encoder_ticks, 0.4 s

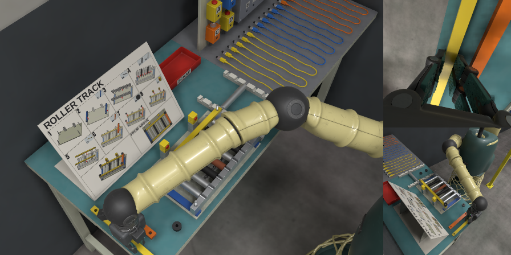R joints 116 -16 64 55 -50 -80 73, 763 366 15, 0 0 -100, -19 -98 0, 18. Torso joints 406. Base. Camera 424 652 1151, 27 -51 -82, -88 -47 0
3371,1861,2777,2679,1482,1138,2883,18,406,0,0,2048

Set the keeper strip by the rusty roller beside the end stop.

3371,1861,2775,2681,1482,1141,2884,9,406,0,0,2048
